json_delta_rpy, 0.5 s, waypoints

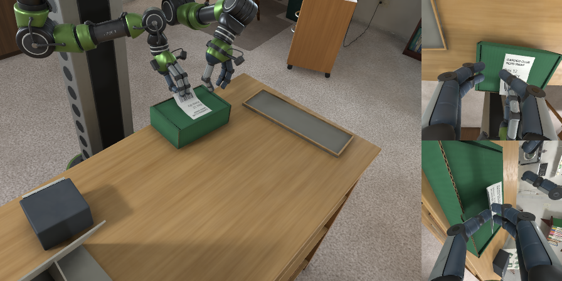R 398 1 104, 84 -9 -54, 53 -6 84, 0, tips 0 -8 145, 12 6 146, -12 7 146. L 480 66 147, 4 0 -100, -5 -100 0, 24, tips 0 21 146, 12 -20 146, -12 -20 147. Base. Camera 1033 -637 746, -45 58 -68, 73 68 9

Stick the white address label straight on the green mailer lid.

{"right": {"position": {"x": -0.2, "y": 0.3, "z": -4.1}, "rotation": {"roll": 0.1, "pitch": 2.6, "yaw": 0.0}, "thumb": {"thumb_x": 0.0, "thumb_y": 2.7, "thumb_z": -1.3}, "index": {"index_x": 0.0, "index_y": -1.6, "index_z": -0.5}, "middle": {"middle_x": 0.0, "middle_y": -2.5, "middle_z": -1.1}}, "left": {"position": {"x": -0.5, "y": -9.6, "z": -4.8}, "thumb": {"thumb_x": 0.0, "thumb_y": -0.5, "thumb_z": 0.1}, "index": {"index_x": 0.0, "index_y": -0.2, "index_z": 0.0}, "middle": {"middle_x": 0.0, "middle_y": -0.4, "middle_z": 0.1}}, "base": {"forward": 0.1, "left": -0.1, "turn_left": 0.0}}
